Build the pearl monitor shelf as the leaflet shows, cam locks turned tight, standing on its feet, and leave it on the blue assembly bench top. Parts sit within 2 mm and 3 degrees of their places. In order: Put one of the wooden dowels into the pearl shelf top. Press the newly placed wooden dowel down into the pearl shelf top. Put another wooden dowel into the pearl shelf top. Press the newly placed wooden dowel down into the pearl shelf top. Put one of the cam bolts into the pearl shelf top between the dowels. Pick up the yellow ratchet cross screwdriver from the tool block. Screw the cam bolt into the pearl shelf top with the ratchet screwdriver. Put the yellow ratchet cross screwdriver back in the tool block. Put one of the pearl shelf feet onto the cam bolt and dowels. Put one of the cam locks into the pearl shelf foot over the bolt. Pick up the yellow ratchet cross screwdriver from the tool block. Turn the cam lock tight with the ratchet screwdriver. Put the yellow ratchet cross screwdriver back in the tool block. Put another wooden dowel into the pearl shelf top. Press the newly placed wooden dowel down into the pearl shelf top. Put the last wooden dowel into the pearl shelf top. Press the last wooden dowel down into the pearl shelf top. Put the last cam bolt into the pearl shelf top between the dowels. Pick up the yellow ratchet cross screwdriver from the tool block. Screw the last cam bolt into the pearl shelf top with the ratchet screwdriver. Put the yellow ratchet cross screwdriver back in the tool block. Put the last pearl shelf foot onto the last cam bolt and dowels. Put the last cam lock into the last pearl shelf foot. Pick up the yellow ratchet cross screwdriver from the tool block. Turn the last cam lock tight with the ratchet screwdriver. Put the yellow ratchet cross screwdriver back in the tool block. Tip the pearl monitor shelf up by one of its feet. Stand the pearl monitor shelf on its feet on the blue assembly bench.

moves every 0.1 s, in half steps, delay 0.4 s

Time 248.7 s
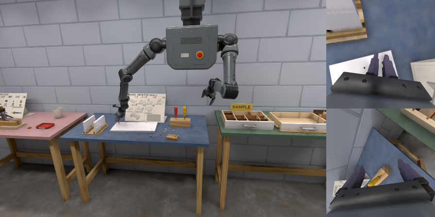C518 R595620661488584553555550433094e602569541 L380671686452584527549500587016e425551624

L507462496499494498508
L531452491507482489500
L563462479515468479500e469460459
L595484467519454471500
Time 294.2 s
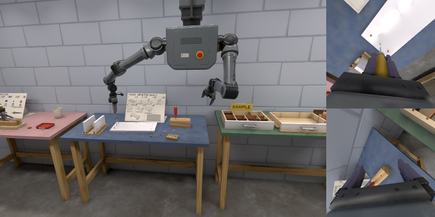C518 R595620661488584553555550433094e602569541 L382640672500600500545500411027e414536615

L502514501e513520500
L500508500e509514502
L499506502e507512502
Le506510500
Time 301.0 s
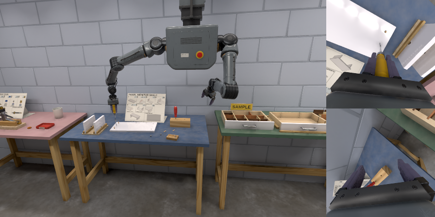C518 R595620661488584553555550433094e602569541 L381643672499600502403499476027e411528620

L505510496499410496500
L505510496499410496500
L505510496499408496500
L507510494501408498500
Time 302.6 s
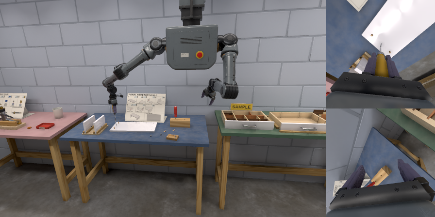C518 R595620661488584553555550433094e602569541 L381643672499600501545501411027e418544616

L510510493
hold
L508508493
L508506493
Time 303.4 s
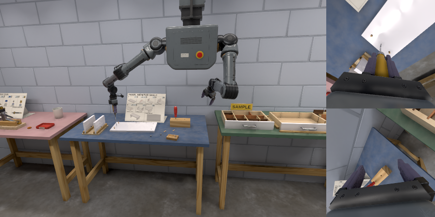C518 R595620661488584553555550433094e602569541 L382643672499600501545501411027e419544615

hold
L500498500
L500498500
hold
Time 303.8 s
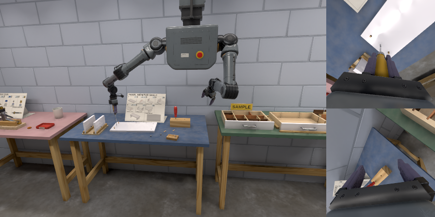C518 R595620661488584553555550433094e602569541 L383643672500600500545501411027e418544615

hold
L500500500500516500500
L500502500500532500500
L500502500500538500500
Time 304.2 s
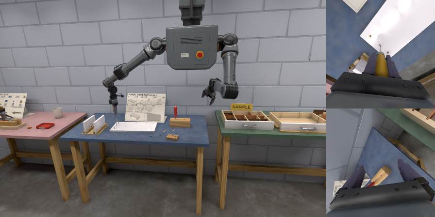C518 R595619661488584553555550433094e602569541 L383643672500600500545500411027e418544615

L500504500500538500500
L499504498500536500500
L499506498500536500500
L499508498500538500500
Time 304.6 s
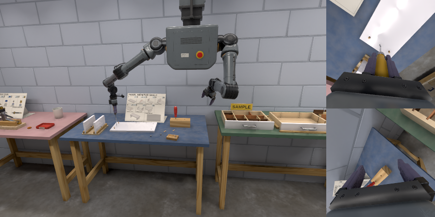C518 R595619661488584553555550433094e602569541 L383643672500600500531500405027e418543615

L499510498500538500500
L501510498501536502500
L503508497501536502500
L501506498500538500500
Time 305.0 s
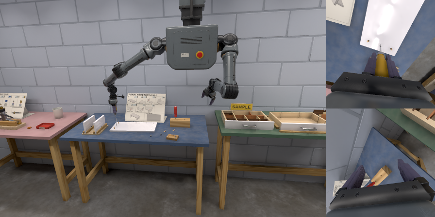C518 R595620661488584553555550433094e602569541 L382643672501600500502500400027e417541616

L501506498500538500500
L502506499498536501500
L502506499498536501500
L501506498500536500500
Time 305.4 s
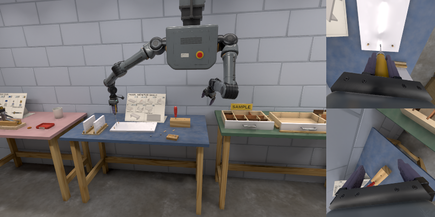C518 R595620661488584553555550433094e602569541 L382644672500600501474501404027e416539616

L503506497500534500500
L503506495500522500500
hold
hold
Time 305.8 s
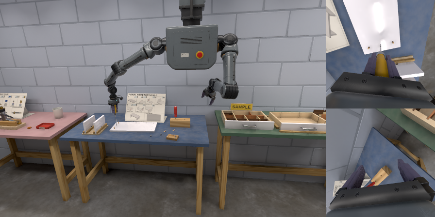C518 R595620661488584553555550433094e602569541 L382644672500600500448500415027e415537618

hold
hold
L501506498500516500500
L501506496500532500500
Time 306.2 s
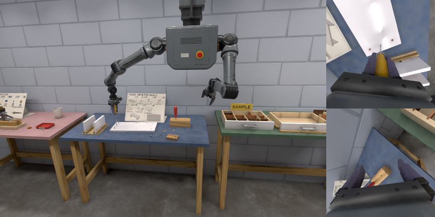C518 R595620661488584553555550433094e602569541 L382644672500600500437501423027e414535618

L501508498498538501500
L503508497498538501500
L503510495499538498500
L501510496499540498500
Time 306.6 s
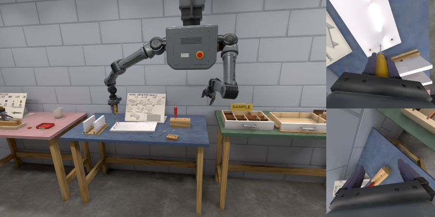C518 R595620661488584553555550433094e602569541 L382644671500600500430501428027e414535618

L503510497498540501500
L505510496498538501500
L505510494500538500500
L503510495500540500500
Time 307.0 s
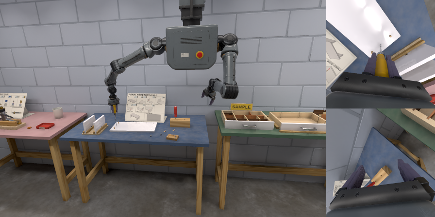C518 R595620661488584553555550433094e602569541 L381644672501600500413501451027e413533619

L503510495500540500500
L503510495500538500500
L503510497498538501500
L503510497498540501500
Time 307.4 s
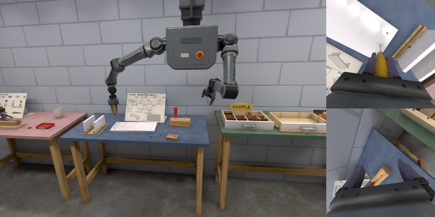C518 R595620661488584553555550433094e602569541 L381644672500600500402500479027e412531621

L503510495500540500500
L503510495500538500500
L503510495500538500500
L503510495500540500500
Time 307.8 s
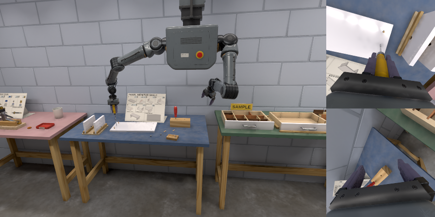C518 R595620661488584553555550433094e602569541 L381644672500600500400500509027e412529622

L505508496499540502500
L506508498499538502500
L501508498500538500500
L503508497500540500500
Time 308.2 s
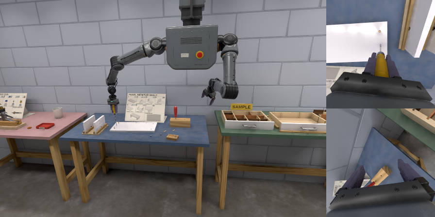C518 R595620661488584553555550433094e602569541 L381644672501600500407501537027e411527623

L501508498500540500500
L501508498500538500500
L501508498500538500500
L501508498500540500500
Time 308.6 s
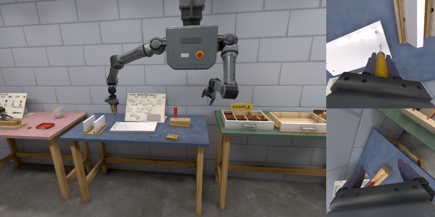C518 R595620661488584553555550433094e602569541 L381644672500600500422500563027e411525624

L501508498500540500500
L504508499499536502500
L506508498499522502500
hold
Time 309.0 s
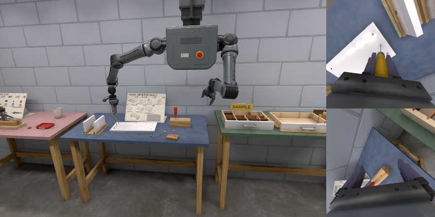C518 R595620661488584553555550433094e602569541 L381644672501600500444500583027e410524625

L501508498500502500500
hold
hold
L501508498500506500500
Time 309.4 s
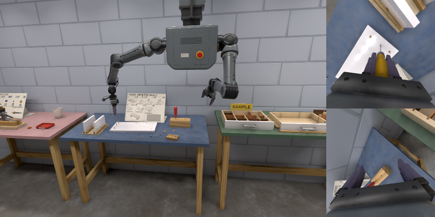C518 R595620661488584553555550433094e602569541 L381644672500600500462500593027e410523626

L503510497500538500500
L504512499501572502500
L504512499501588502500
L504514499500590500500
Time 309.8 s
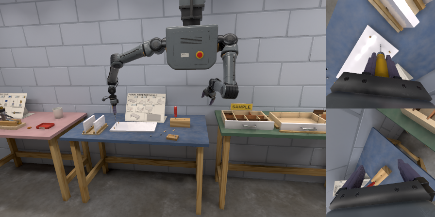C518 R595620661488584553555550433094e602569541 L381644672500600500463500593027e410523626

L504514499500590500500
L506514498501588502500
L506514498501536502500
L505514496501462502500
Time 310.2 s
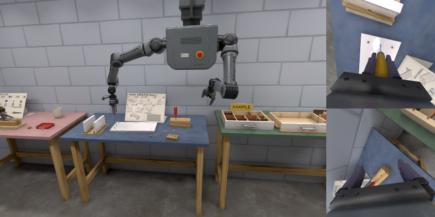C518 R595620661488584553555550433094e602569541 L381644672500600500516500599027e410521628

L505514496501420502500
L503514497501410502500
L501514498500408500500
L502514493502406499500
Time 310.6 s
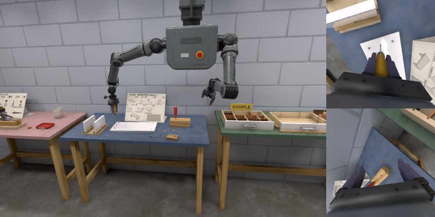C518 R595620661488584553555550433094e602569541 L381644672500600499551500586027e410520629

L505514494501406502500
L505514494501408502500
L505514494501408502500
L503514495500406500500
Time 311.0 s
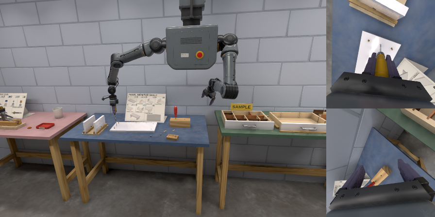C518 R595620661488584553555550433094e602569541 L381644672501600499486501599027e410522628

L505514494500406500500
L507514494501406502500
L505514496498408501500
L505514494500408500500
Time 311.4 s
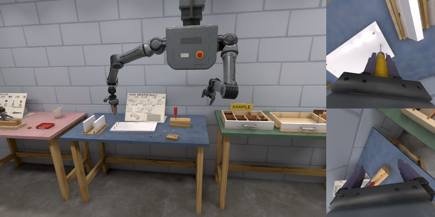C518 R595620661488584553555550433094e602569541 L381644672500600500426500567027e410524625

L505514494500406500500
L505512496500406500500
L506512498498406501500
L506514498498408501500
